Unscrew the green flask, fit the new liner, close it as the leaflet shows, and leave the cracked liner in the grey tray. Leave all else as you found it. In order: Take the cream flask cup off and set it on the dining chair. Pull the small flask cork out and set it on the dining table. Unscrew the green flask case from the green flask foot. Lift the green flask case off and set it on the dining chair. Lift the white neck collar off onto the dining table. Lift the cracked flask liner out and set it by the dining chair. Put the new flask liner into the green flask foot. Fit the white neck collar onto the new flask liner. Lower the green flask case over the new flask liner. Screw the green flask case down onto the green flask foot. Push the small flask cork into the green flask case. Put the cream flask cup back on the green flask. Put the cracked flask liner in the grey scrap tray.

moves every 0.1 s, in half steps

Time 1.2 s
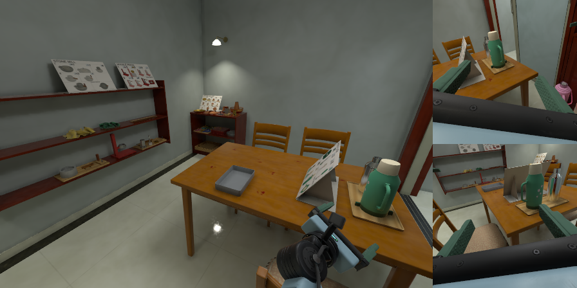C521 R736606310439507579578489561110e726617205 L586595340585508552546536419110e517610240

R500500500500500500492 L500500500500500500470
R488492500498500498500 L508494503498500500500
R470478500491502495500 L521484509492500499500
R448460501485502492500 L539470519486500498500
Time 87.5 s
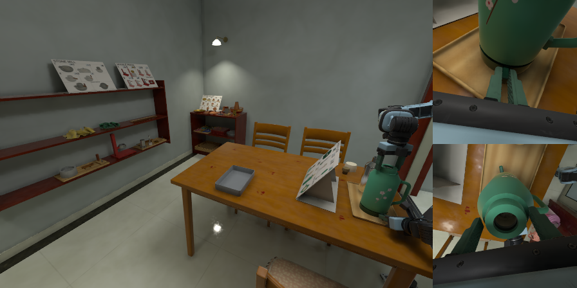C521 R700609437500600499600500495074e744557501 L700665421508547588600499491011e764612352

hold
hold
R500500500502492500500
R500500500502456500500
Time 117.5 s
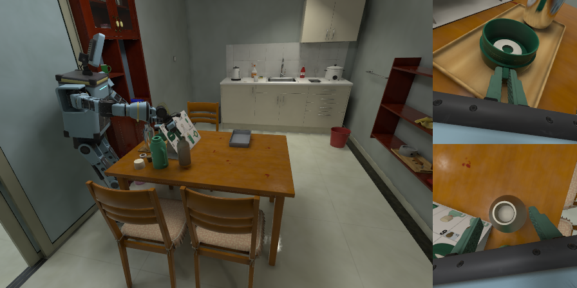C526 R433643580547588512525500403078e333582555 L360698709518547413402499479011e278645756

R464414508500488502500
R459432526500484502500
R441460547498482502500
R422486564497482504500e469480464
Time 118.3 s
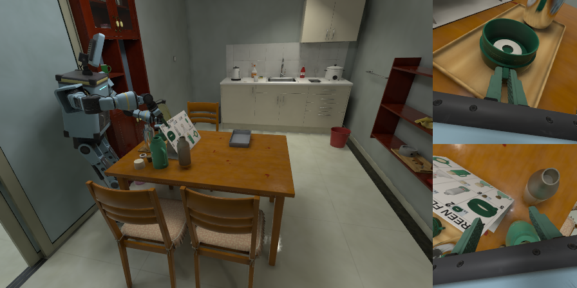C526 R404628601541589521547499412078e322573540 L360698709519547413402499479011e278645756

R411502572499482504500
R411502572500482502500
R411502570500482502500e498490500
R411502570499482504500
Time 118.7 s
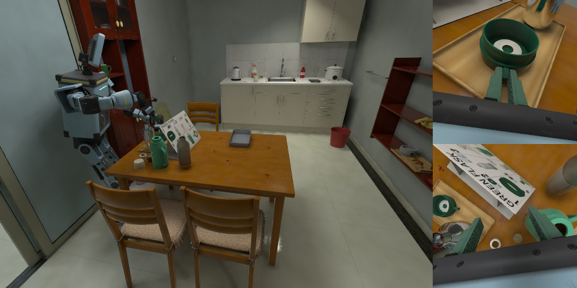C526 R384628616537589526559499419078e320573539 L360698709519547414402499479011e278645756

R409500572499482504500
R409502572500482502500
R411500570500484502500
R413502569500484502500
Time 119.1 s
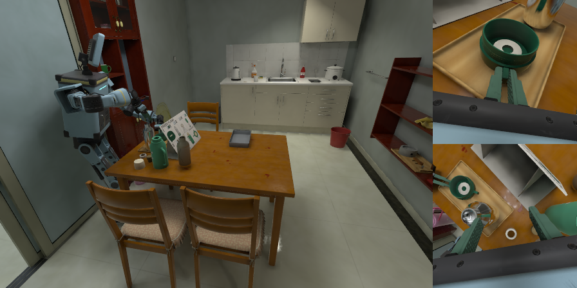C526 R364628632532590530569499427078e323572542 L360698709519547414402499479011e278645756

R418508567500484502500e532490538
R431516563500484502500
R463532549500490502500
R492544533500496502500
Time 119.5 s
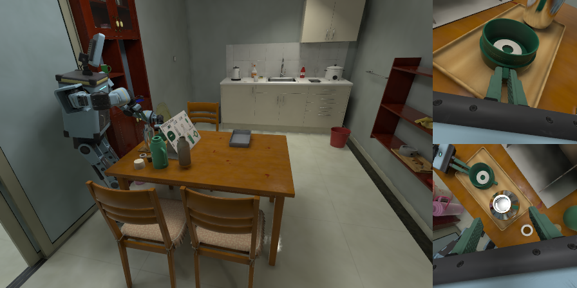C526 R350632645528590532576500435078e330572551 L360698709519547414402500479011e278645756

R506532515
R504512503
hold
hold
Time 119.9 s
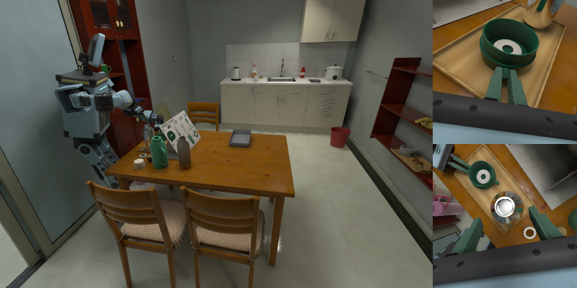C526 R350636647527591532576500435078e332574553 L360698709519547414402500479011e278645756

R505512505
R509526510
R512540514
R513546516
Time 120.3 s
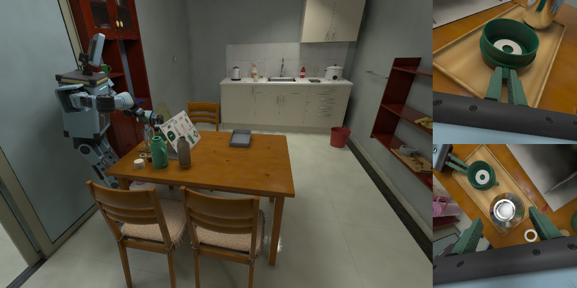C526 R352641649527591532576500435078e334577555 L360698709519547414402499479011e278645756

R514542514
R510534512e508512515
R507524507
R505512505
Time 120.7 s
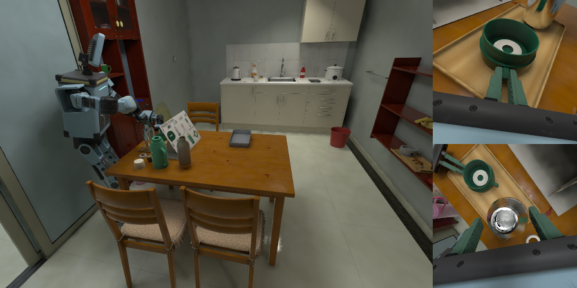C526 R355649652527591532576500435078e335581559 L360698709519547414402500479011e278645756

hold
R500502500
R500500500500500500460
R500500500500500500460
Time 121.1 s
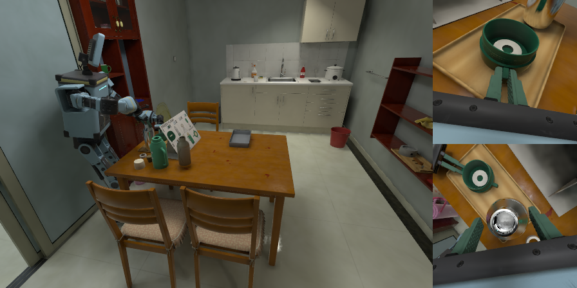C526 R355650652527591532576500435071e336581559 L360698709519547414402500479011e278645756

R500500500500500500460
R500500500500500500463
hold
hold
R500496500
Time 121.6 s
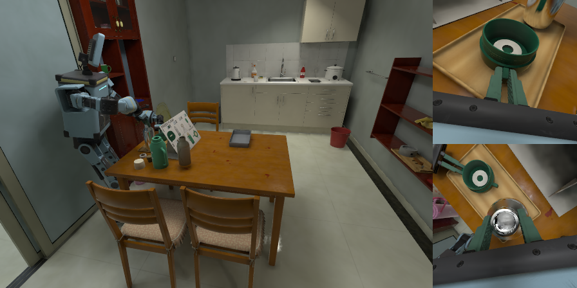C526 R355650652527591532576500435043e336581559 L360698709519547414402499479011e278645756

R500482500
R500458500
R498430500500496500500
R499412504500492498500
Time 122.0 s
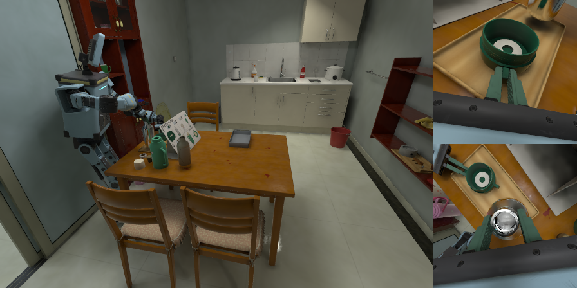C526 R354641652526591532577500436043e335577558 L360698709518547414402500479011e278645756

R505420521500490498500e504454513
R509442544500490500500e516462535
R517468570500490500500e528480561
R522488589500488498500e533494579
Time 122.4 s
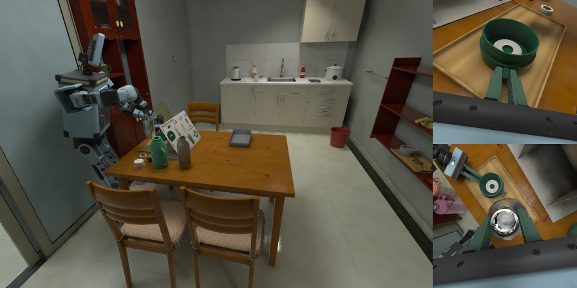C526 R357628661524591534582500442043e338570566 L360698709519547414402500479011e278645756

R523496595502488498500e530500586
R520498597502488500500
R522498597500488500500
R521500593500488498500
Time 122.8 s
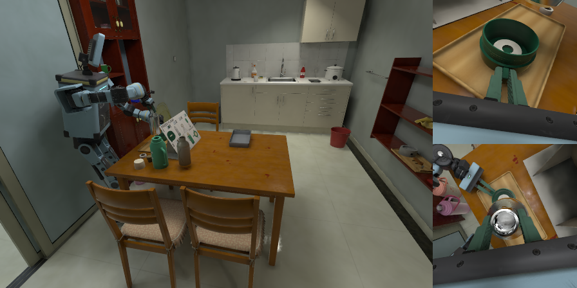C526 R362628682521591536587500450043e344570586 L360698709519547414402500479011e278645756

R519506580502490498500
R514516563502494500500
R509524534500496500500
R502526511
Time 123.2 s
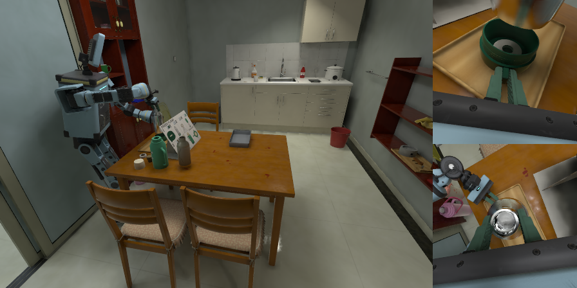C526 R365632696519591538590500455043e346574599 L360698709519547413402499479011e278645756

R500518498
hold
hold
hold
